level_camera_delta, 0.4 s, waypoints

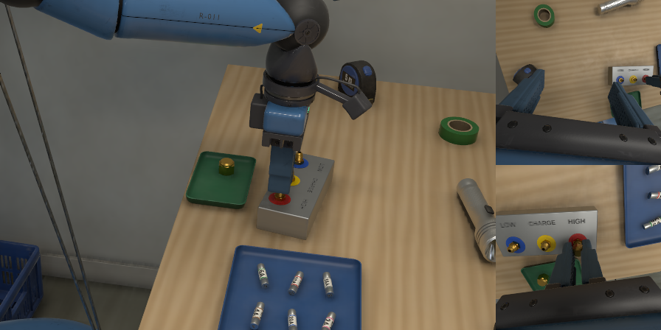R 82 587 918, 0 100 0, -17 0 -99, 14. L 185 404 1180, 31 92 -25, -48 -7 -87, 94. Camera 654, 3 53 85, 100 -7 0

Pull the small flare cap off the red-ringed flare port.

R498485502500500500486 L500500500
